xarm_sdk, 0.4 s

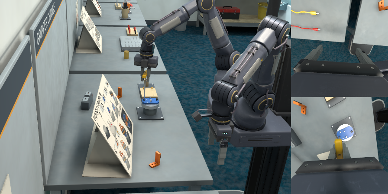R 497 -148 201, 0 0 -100, -94 33 0, 17. L 321 502 207, 0 0 -100, 0 -100 0, 110. Base. Camera 714 1537 921, -12 -89 -43, -99 11 5
right.set_servo_cartesian([496.6, -148.3, 200.6, -180.0, 0.0, -109.4])
right.set_gripper_position(130)
left.set_servo_cartesian([320.9, 502.3, 206.7, -180.0, 0.1, 0.0])
left.set_gripper_position(850)
base.move(0.0, 0.0, 0.0)

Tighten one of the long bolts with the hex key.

right.set_servo_cartesian([496.5, -148.2, 203.8, -180.0, -0.2, -142.2])
right.set_gripper_position(2)
left.set_servo_cartesian([321.1, 502.3, 206.7, -180.0, 0.2, 0.0])
base.move(-0.1, 0.0, 0.0)
